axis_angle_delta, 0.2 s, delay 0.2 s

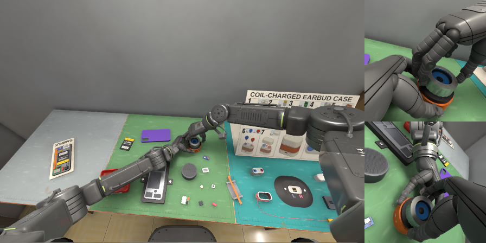R 494 -60 855, 0 -2 -100, -2 100 -2, 58, tips 13 3 105, 20 74 105, 5 75 106, -8 33 55, -18 33 50. L 494 -45 823, 9 -86 -50, -99 -10 0, 57, tips 13 -4 105, 19 -74 105, 5 -73 106, -9 -36 47, -18 -35 43. Base. Camera 130 -1 1438, 64 0 -77, 0 -100 0

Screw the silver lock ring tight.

right position: -0.1 0.2 0.1; rotation: 0.03 0.01 1.00 40.6; gripper: 5.1; thumb: 0.0 0.3 0.0; index: 0.0 -0.5 0.0; middle: 0.0 -0.5 0.0; ring: 0.0 0.0 0.1; little: 0.1 0.0 0.1
left position: 0.0 0.0 -0.1; rotation: -0.38 0.93 0.01 0.2; gripper: 4.2; thumb: 0.4 -4.6 -1.3; index: -0.2 2.7 -0.4; middle: 0.0 1.9 -0.4; ring: 0.0 0.0 0.0; little: 0.0 0.0 0.0
base: 0.0 0.0 0.0
